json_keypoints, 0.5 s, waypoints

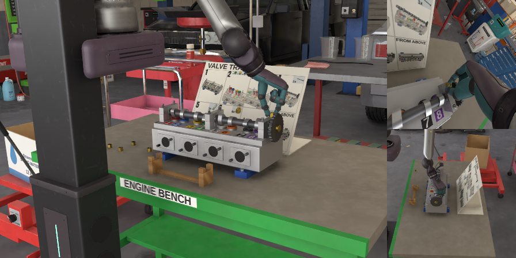R 465 -223 174, 0 1 -100, 72 -70 0, 2, tips 15 34 124, 16 58 126, 7 45 63, -10 42 56, -22 42 51. Base. Camera -735 -826 499, 77 57 -27, 59 -81 -3
{"arm": {"points": [465.3, -223.5, 293.7, 457.5, -215.2, 173.7, 473.4, -230.6, 173.7], "thumb": [15.4, 34.0, 124.2], "index": [15.8, 57.6, 125.7], "middle": [6.7, 44.7, 62.9], "ring": [-10.5, 42.1, 55.9], "little": [-22.2, 42.2, 50.8]}, "base": [0.0, 0.0, 0.000]}

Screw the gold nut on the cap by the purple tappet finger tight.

{"arm": {"points": [465.0, -223.1, 294.2, 458.3, -215.3, 174.2, 471.4, -230.4, 174.1], "thumb": [18.4, 57.2, 115.2], "index": [19.8, 35.8, 115.7], "middle": [6.7, 44.8, 63.0], "ring": [-10.7, 42.3, 55.7], "little": [-21.2, 41.2, 51.8]}, "base": [-0.1, 0.1, 0.000]}
